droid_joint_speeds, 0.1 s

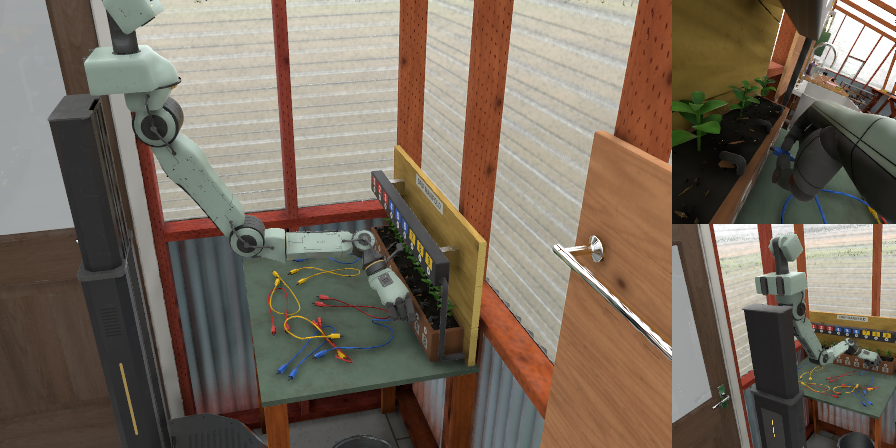R joints 7 24 64 -50 -68 96, 711 -231 67, 32 -20 -93, 3 -97 22, 0, tips 22 41 128, 25 67 131, 8 54 75, -14 52 67. Torso joints 785. Base. Camera 235 -1622 1121, 17 88 -45, 98 -20 -2

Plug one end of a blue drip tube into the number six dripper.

[-0.01, 0.04, -0.05, -0.01, 0.00, 0.01, 1.00, 0.000, 0.000, 0.000, 0.000, 0.000, 0.000, 0.000, 0.000, 0.000, 0.000, 0.000, 0.000, 0.000, 0.000, 0.000, 0.00]
